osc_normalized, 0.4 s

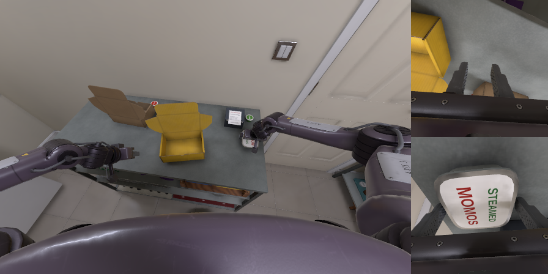R 588 -276 27, 40 -7 -91, 17 98 0, 110. L 436 341 129, 48 -8 -87, -8 99 -13, 36. Base. Head -1 55. Camera 128 0 709, 57 -1 -82, -1 -100 0

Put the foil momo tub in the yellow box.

[0.001, 0.001, -0.032, 0.000, 0.003, 0.004, -0.94, 0.000, 0.000, 0.000, 0.000, 0.000, 0.000, 0.35, 0.000, 0.000, 0.000, 0.000, 0.000]
